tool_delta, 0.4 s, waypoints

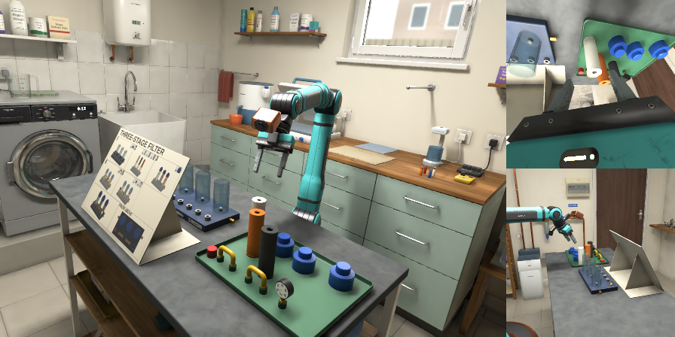R 70 317 952, -20 84 -50, 93 0 -37, 66. Base. Camera 1378, 2 31 95, 100 -7 0

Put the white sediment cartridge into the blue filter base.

R476507568503496506500 B500500500
